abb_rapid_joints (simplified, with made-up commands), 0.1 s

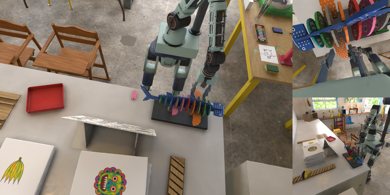R joints -41 19 -16 123 7 37 22, 394 182 130, 5 1 -100, -2 -100 -1, 56. Torso joints 424. Base. Camera 1120 -94 1100, -55 -1 -83, -15 98 9
MoveAbsJ [-41.1,18.9,-15.8,122.5,7.2,36.6,21.7], v10, fine, tool0;
g_MoveTo 56.2;
Set_torso [424.0];
Set_base [0.0,0.0,0.0];

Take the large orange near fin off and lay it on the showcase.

g_MoveTo 30.1;
Set_base [0.0,-0.2,0.0];
